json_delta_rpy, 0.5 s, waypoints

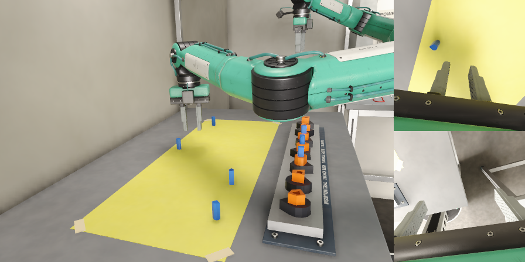R 480 -345 266, 0 0 -100, 0 -100 0, 110. L 701 250 80, -1 -1 -100, -95 -31 1, 30. Base. Camera 309 1012 326, 43 -86 -29, -90 -43 -5

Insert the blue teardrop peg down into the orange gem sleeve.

{"right": {"position": {"x": -0.5, "y": 0.5, "z": 0.3}}, "left": {"position": {"x": 52.8, "y": -1.3, "z": -19.9}, "rotation": {"roll": 0.1, "pitch": -0.4, "yaw": 0.6}}, "base": {"forward": -0.1, "left": -0.1, "turn_left": 0.0}}
